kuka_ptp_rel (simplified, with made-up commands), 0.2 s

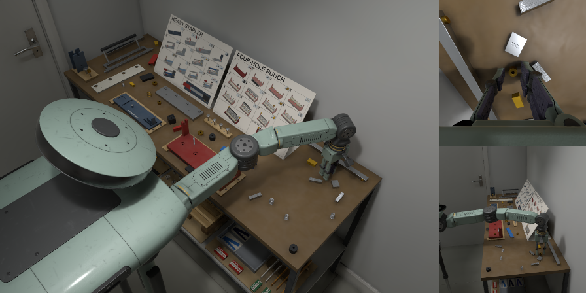R joints -3 97 94 37 83 93 72, 904 -187 29, 0 0 -100, -96 27 0, 31. Torso joints 615. Base. Camera -78 -570 1201, 48 49 -73, 71 -70 0

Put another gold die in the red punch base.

PTP_REL {A1 0.00, A2 -0.19, A3 0.06, A4 0.01, A5 0.06, A6 -0.19, A7 0.00}
